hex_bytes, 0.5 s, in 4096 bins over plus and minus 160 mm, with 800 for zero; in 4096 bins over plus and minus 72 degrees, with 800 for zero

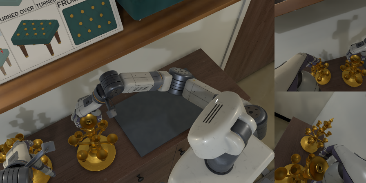R -176 1046 574, 1 100 -1, -98 1 -22, 54, tips 14 12 124, 24 82 125, 6 80 125, -10 43 56, -22 42 51. L -269 830 335, 25 94 23, 68 0 -73, 96, tips 15 12 123, 21 -106 124, 4 -106 125, -13 -107 122, -28 -104 102. Base. Camera 1351, 1 83 56, 100 -1 0

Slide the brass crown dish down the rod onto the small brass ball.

7FE8038BB800800800980800800800800800800800800800800800800800800800800800800800800800000800800800800800800800800800800800800800800800800800800
